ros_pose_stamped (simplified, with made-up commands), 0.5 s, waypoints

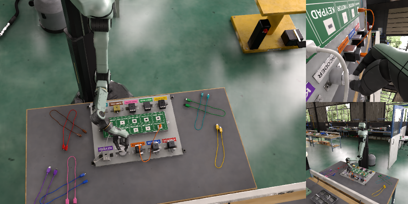R 633 -252 881, 66 -34 -67, 49 87 4, 5, tips 19 37 149, 21 70 150, 8 54 76, -14 51 68. Base. Camera 1191 -662 2754, -33 36 -87, 63 77 8
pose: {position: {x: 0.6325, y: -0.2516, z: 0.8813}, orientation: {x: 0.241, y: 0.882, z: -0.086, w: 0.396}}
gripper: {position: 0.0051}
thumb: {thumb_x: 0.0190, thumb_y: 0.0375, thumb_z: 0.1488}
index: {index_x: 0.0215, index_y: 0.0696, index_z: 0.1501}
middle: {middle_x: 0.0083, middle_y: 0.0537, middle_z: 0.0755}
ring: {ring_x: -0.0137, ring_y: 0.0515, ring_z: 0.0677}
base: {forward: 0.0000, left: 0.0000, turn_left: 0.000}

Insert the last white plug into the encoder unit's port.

pose: {position: {x: 0.6267, y: -0.2500, z: 0.8786}, orientation: {x: 0.241, y: 0.882, z: -0.085, w: 0.396}}
gripper: {position: 0.0000}
thumb: {thumb_x: 0.0222, thumb_y: 0.0526, thumb_z: 0.1446}
index: {index_x: 0.0236, index_y: 0.0550, index_z: 0.1457}
middle: {middle_x: 0.0081, middle_y: 0.0538, middle_z: 0.0762}
ring: {ring_x: -0.0137, ring_y: 0.0512, ring_z: 0.0685}
